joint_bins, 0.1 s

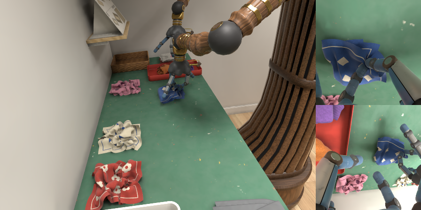R joints 74 86 -119 123 72 -48 -8, 544 -289 190, 17 30 -94, 46 82 35, 40, tips 0 -30 179, 146 0 157, 0 30 179, -146 0 157. L joints 23 60 -107 97 55 -76 38, 561 -57 62, 6 -6 -100, -71 70 -8, 0, tips 0 4 175, 146 0 157, 0 -15 175, -144 0 159. Torso joints 478. Base. Camera 706 1048 644, -1 -85 -52, -99 7 -10

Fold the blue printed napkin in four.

128 128 128 128 128 128 128 52 128 128 128 128 128 128 128 128 128 128 128 128 128 128 128 128 128 128 128 0 128 128 128 128 128 128 128 128 128 128 128 128 128 128 128 128
